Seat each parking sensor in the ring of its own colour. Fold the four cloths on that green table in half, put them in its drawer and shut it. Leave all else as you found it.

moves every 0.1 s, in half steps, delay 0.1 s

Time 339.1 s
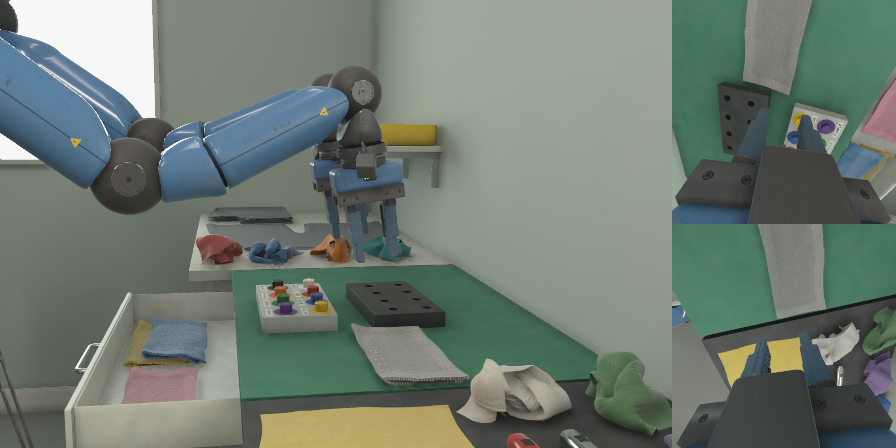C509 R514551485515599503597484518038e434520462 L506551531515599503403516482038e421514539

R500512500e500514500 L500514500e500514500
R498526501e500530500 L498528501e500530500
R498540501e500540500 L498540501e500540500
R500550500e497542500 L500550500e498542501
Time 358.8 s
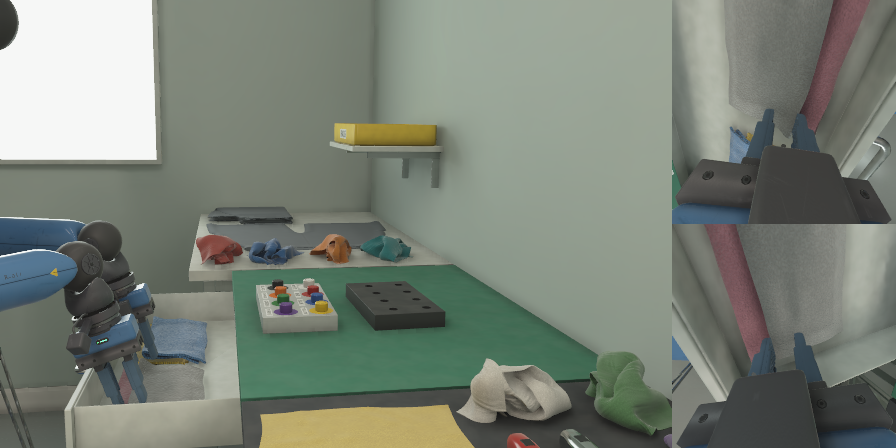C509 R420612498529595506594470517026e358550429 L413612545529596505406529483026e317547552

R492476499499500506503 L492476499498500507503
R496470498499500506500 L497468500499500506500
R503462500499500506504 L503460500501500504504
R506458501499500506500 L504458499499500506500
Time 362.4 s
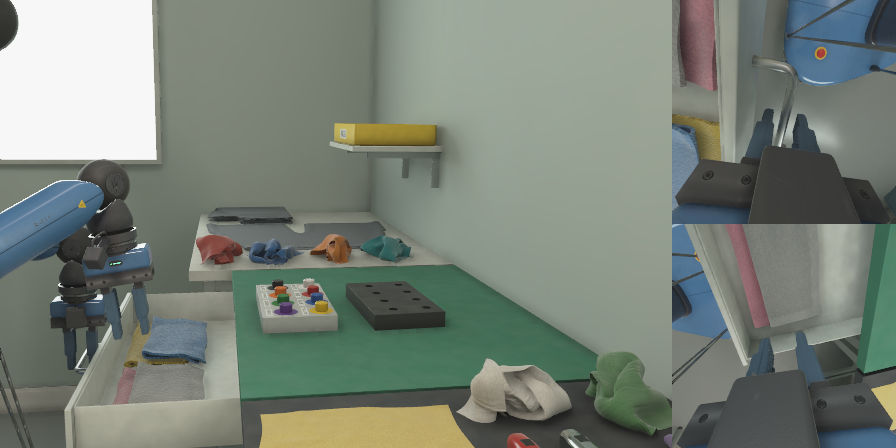C509 R422585498514599503597486518030e364552439 L381619553500600500402500482027e304541542

hold
L500500500500500500473
hold
hold
hold
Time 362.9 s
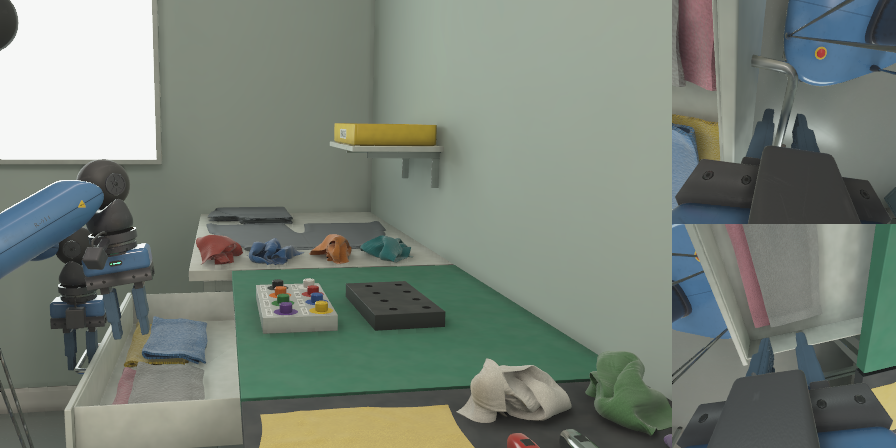C509 R422585498514599503597486518030e364552439 L380619553500600500402500482019e304541542

hold
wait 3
L504498502
L511498502500498497500
L522498503501498494500
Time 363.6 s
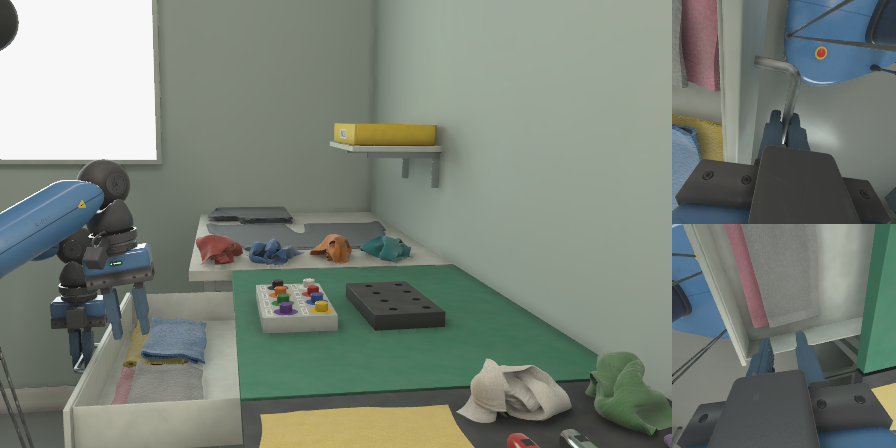C509 R422585498514599503597486518030e364552439 L381619554500600500402500483010e304541542

L532498506501498492500
L540498507503498490500
L546498508503498488500
L553498511503498488500
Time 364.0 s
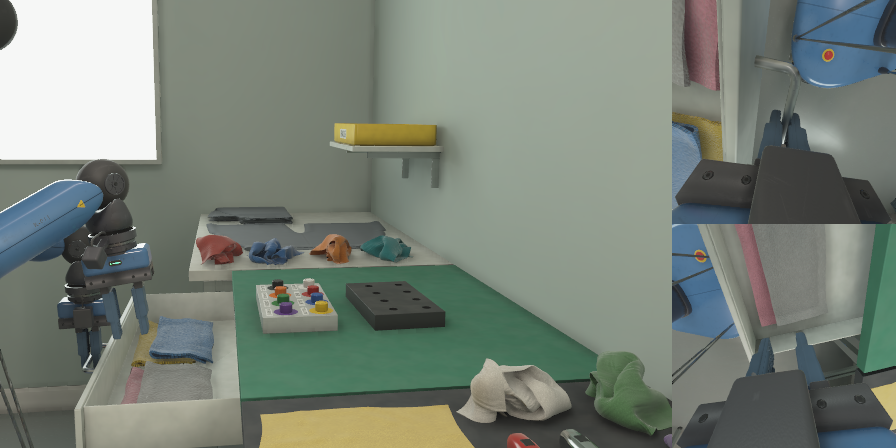C509 R422585498514599503597486518030e364552439 L386619554504600500402504483010e307542542

L556498511503498488500
L560498510504498485500
L560498510504498485500
L560498510504498485500
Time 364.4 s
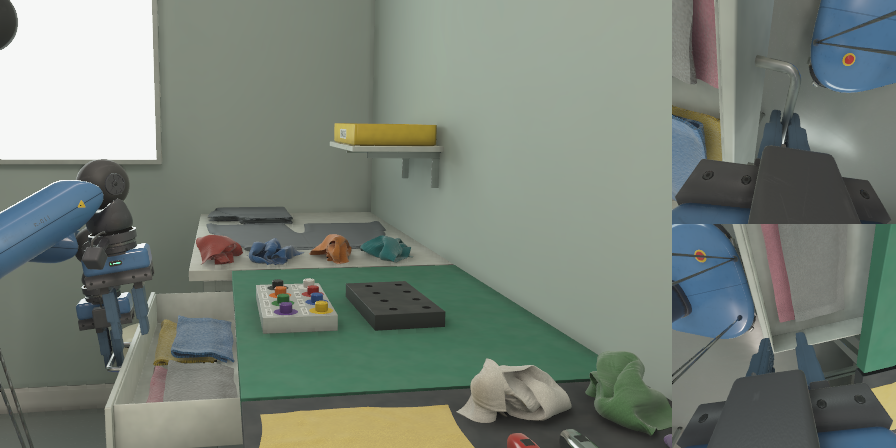C509 R422585498514599503597486518030e364552439 L397619556513599502402513483010e312545543

L558498511504498485500
L558498511504498485500
L558498511504498485500
L558498511504498485500
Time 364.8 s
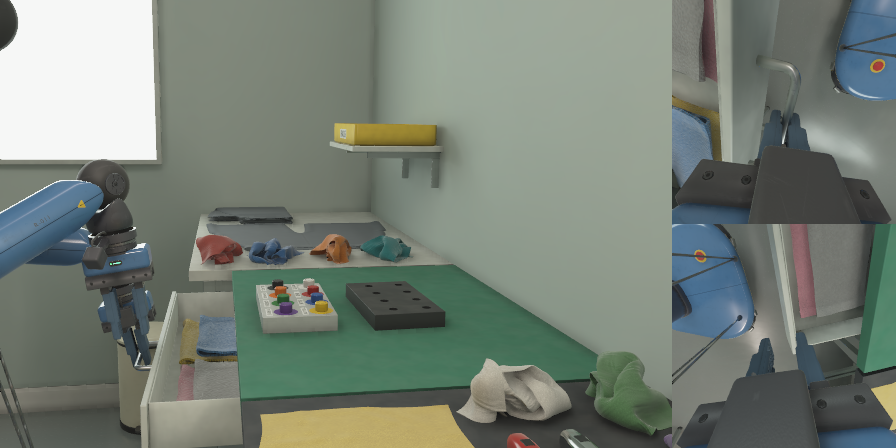C509 R422585498514599503597486518030e364552439 L409619558524597504404524483010e318547544

L557498510504498485500
L556498511504498485500
L556498511502498486500
L556498511502498486500
